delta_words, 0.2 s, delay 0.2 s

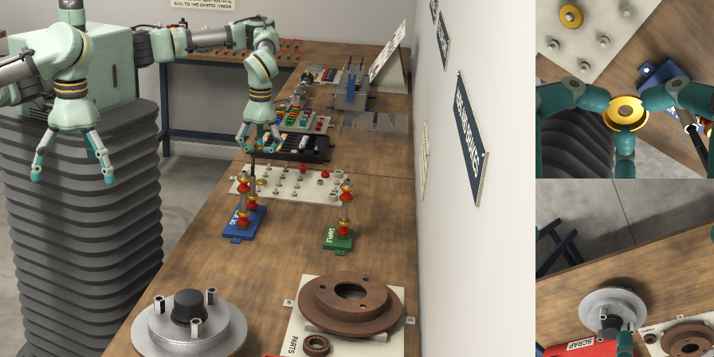R -356 493 1137, 0 100 0, 88 0 47, 142, tips 0 -82 147, 71 41 147, -71 41 147. L -6 636 1623, 0 100 0, 85 0 -52, 28, tips 0 22 131, 19 -10 131, -19 -11 131. Base. Camera 776, 1 40 91, 100 -3 0

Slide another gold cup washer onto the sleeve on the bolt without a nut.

R right 0 tipaway 0 L left 13 up 58 near 92 cw 3 close 14t500489494i485509491m514509491 B500500500
